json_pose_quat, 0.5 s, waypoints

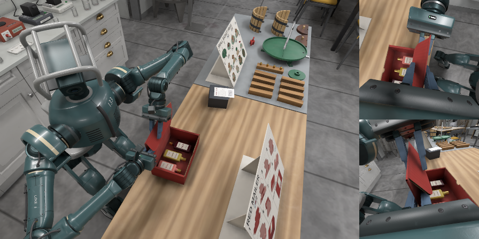R 334 46 934, -14 93 -34, 98 18 10, 9. L 329 77 976, 19 -46 -87, -98 -18 -12, 23. Base. Camera 702 -343 1706, -34 56 -75, 85 52 0
{"right": {"position": [0.334, 0.046, 0.934], "rotation": [0.414, -0.503, -0.646, -0.398], "gripper": 0.009}, "left": {"position": [0.329, 0.077, 0.976], "rotation": [0.114, 0.731, -0.632, 0.230], "gripper": 0.023}, "base": [0.000, 0.000, 0.000]}

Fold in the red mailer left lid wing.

{"right": {"position": [0.333, 0.045, 0.933], "rotation": [0.415, -0.499, -0.650, -0.394], "gripper": 0.000}, "left": {"position": [0.329, 0.079, 0.970], "rotation": [0.114, 0.733, -0.632, 0.222], "gripper": 0.038}}
